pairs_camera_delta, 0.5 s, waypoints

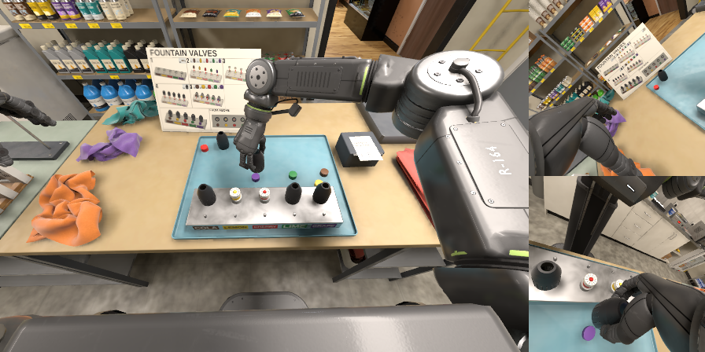R -23 -47 515, 10 46 88, -56 76 -34, 38, tips 13 13 104, 20 63 105, 5 64 105, -9 35 47, -18 35 43. L -409 -64 322, 0 60 80, 3 80 -60, 81, tips 13 10 103, 18 -89 104, 3 -89 105, -11 -90 102, -24 -88 86. Base. Head -1 53. Camera 527, 0 -60 -80

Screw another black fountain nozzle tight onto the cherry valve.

R: position x=+18 y=+45 z=-30 rotation rx=-0.7 ry=-35.9 rz=-48.8 grip=-15 thumb thumb_x=+1 thumb_y=+14 thumb_z=-2 index index_x=+0 index_y=-7 index_z=-1 middle middle_x=+0 middle_y=-7 middle_z=-1 ring ring_x=+0 ring_y=+1 ring_z=+0 little little_x=+1 little_y=-1 little_z=+1 | L: position x=+0 y=+0 z=+0 | base forward=+0 left=+0 turn_left=+0.0
